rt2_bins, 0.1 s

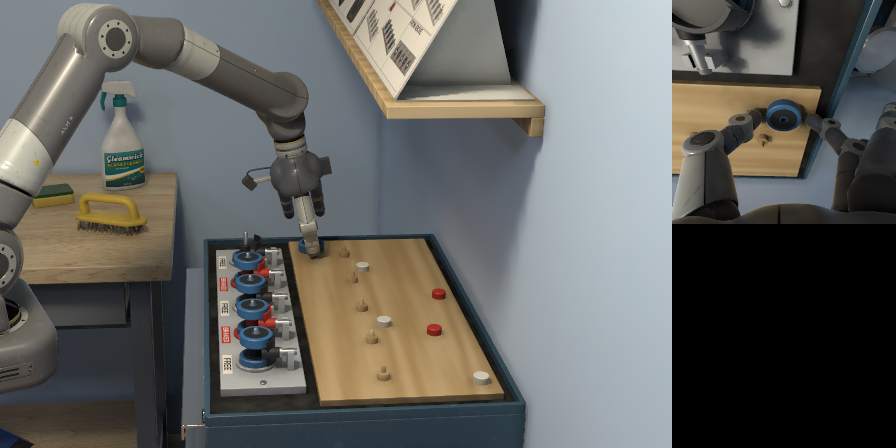R 705 162 37, 19 -7 -98, 36 93 1, 60, tips 0 -43 176, 30 125 157, 0 41 178, -30 117 163. Base. Camera -168 -1582 799, 44 83 -35, 89 -46 2

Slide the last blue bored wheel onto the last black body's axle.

0 128 128 128 128 128 128 166 128 130 128 128 128 128 128 126 128 128 130 127 128 128 128
